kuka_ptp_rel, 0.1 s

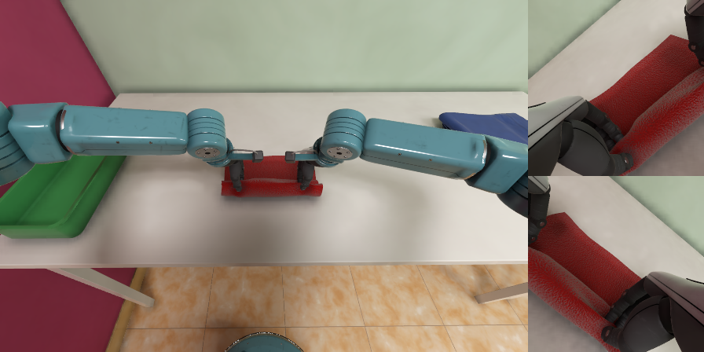R joints 86 35 -87 106 55 -77 76, 515 -105 849, -22 9 -97, 97 0 -22, 3, tips 16 40 123, 21 58 124, 4 58 123. L joints 99 27 -103 103 62 -69 85, 516 68 848, -23 -8 -97, -97 0 23, 12, tips 17 -35 124, 21 -62 125, 4 -62 125. Torso joints 243. Base. Head 0 50. Camera 172 0 1292, 64 0 -77, 0 -100 0

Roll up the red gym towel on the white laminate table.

R: PTP_REL {A1 0.71, A2 -1.45, A3 0.10, A4 -4.34, A5 4.14, A6 -0.28, A7 -3.20}
R: GRIP(0.0)
L: PTP_REL {A1 -0.28, A2 -1.35, A3 0.85, A4 -4.63, A5 4.96, A6 -0.62, A7 -4.66}
L: GRIP(0.0)
